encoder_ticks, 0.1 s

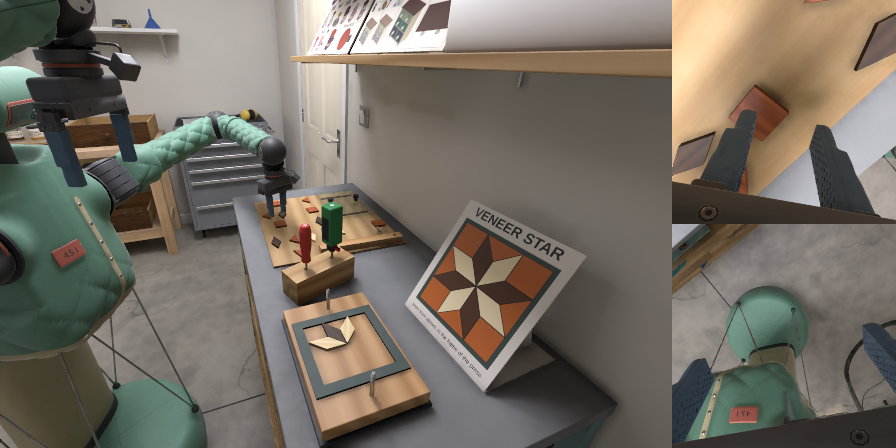R joints 136 55 -86 126 -43 106 -101, 429 -203 411, 0 0 -100, 0 -100 0, 110. L joints 122 73 -115 131 100 -88 14, 558 357 79, 0 -1 -100, -66 -75 1, 41. Torso joints 523. Camera 783 -667 553, -2 89 -45, 100 2 0
3599,2673,1066,3482,1561,3249,897,110,3431,2879,740,3538,3188,1051,2211,41,523

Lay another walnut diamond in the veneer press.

3598,2673,1065,3482,1560,3249,897,110,3425,2942,747,3520,3163,1014,2078,41,523
